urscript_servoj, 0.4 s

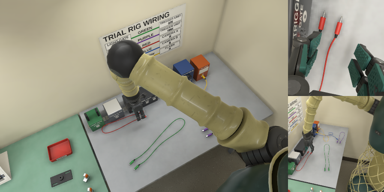R joints 115 6 -20 104 44 -19 78, 644 -454 90, -4 -4 -100, -71 71 0, 60. Torso joints 830. Base. Camera 300 115 1264, 25 -49 -83, -93 -35 -7
servoj([2.0088, 0.1073, -0.3533, 1.8118, 0.7593, -0.3312, 1.3662])
rq_move(118)
set_torso([0.830])
set_base([0.000, 0.000, 0.0000])

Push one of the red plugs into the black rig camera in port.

servoj([1.9294, 0.1382, -0.3268, 1.7566, 0.7838, -0.3012, 1.3785])
rq_move(208)
set_base([0.000, 0.000, 0.0001])
